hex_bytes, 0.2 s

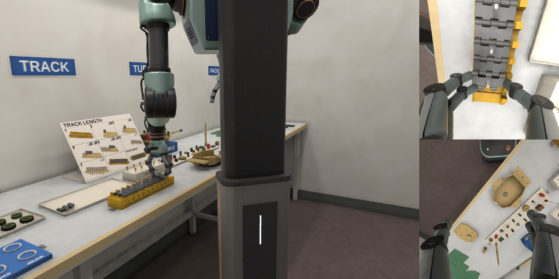R 82 103 1570, 0 100 0, -97 0 -23, 126, tips 0 -75 146, 12 74 147, -12 74 147. L -221 383 1198, 0 100 -4, -88 2 48, 46, tips 0 33 145, 12 -35 147, -12 -26 145. Base. Camera 441, 0 20 98, 100 3 0

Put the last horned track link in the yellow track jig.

8008008008008008000008008008008008008008008008007FD80681E800800800C0C800800800800800800800800800800800800
